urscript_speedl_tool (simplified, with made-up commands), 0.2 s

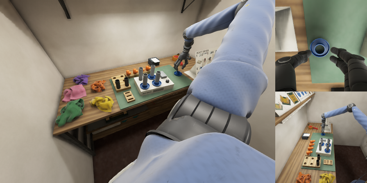R 469 532 918, -1 100 0, -95 -1 -32, 59, tips 0 -42 177, 15 40 179, -15 40 178. Base. Head -46 44. Camera 629, 0 70 72, 100 0 0

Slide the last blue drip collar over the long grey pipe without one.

speedl(in_tool([-0.004, -0.016, 0.062, 0.00, 0.00, 0.00]), a=5)
rq_move(155)
set_thumb([0.000, 0.000, 0.000])
set_index([0.000, 0.000, 0.000])
set_middle([0.000, 0.000, 0.000])
set_base([0.000, 0.000, 0.00])
set_head([0.00, 0.00])
